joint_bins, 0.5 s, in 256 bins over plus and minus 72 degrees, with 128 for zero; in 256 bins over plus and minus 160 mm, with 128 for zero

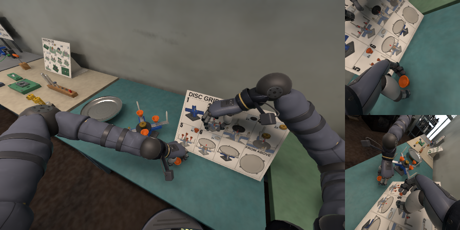R joints 44 53 -26 126 90 -87 -13, 412 -180 213, 0 0 -100, 34 94 0, 22, tips 15 28 125, 24 65 125, 6 65 125, -10 40 66, -21 39 60. L joints 83 25 -114 122 38 -45 55, 367 -40 24, 0 0 -100, -44 90 0, 46, tips 14 -16 125, 24 -77 126, 6 -77 126, -10 -40 66, -21 -39 60. Torso joints 722. Base. Head -3 46. Camera 131 -4 585, 69 -4 -72, -5 -100 0

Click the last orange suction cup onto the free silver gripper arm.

128 128 128 128 128 128 128 59 128 128 128 128 128 128 128 128 128 128 128 128 128 128 128 128 128 128 128 128 128 128 71 129 120 128 128 137 128 128 137 128 128 128 128 128 128 128 128 128 128 128 128 128
